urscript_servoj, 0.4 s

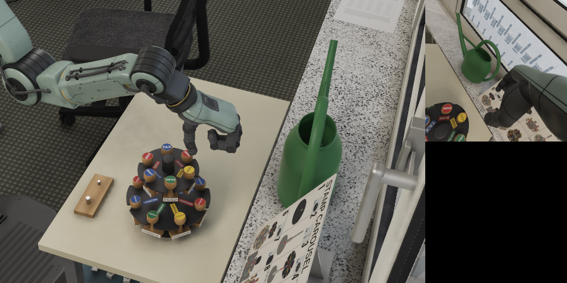R joints 1 30 92 21 -90 -30, 718 82 1028, 0 0 -100, 82 58 0, 42, tips 19 14 149, 19 98 150, 8 52 89, -13 48 80. Torso joints 725. Camera 1156 -827 2032, -31 64 -70, 88 47 4
servoj([0.0091, 0.5305, 1.6010, 0.3580, -1.5795, -0.5172])
rq_move(162)
set_thumb([0.019, 0.014, 0.149])
set_index([0.019, 0.098, 0.150])
set_middle([0.008, 0.052, 0.089])
set_ring([-0.013, 0.048, 0.080])
set_torso([0.725])

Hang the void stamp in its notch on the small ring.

halt
